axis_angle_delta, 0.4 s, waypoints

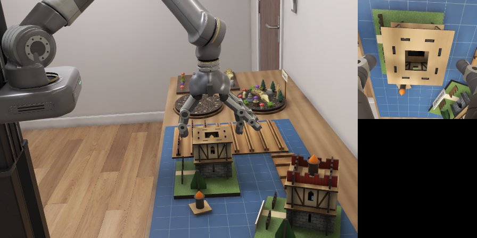R 543 -120 158, 0 0 -100, 99 -16 0, 134, tips 0 -80 176, 30 124 157, 0 77 178, -30 125 157. Base. Camera 357 -1173 624, 8 92 -37, 99 -12 -8

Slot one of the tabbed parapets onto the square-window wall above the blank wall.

position: 0.2 1.6 2.2; rotation: 0.16 -0.99 -0.04 0.8; gripper: 10.6; thumb: 0.0 1.1 0.0; index: 0.0 0.0 0.0; middle: 0.0 -1.9 0.0; ring: 0.0 0.0 0.0
base: 0.0 0.0 0.0
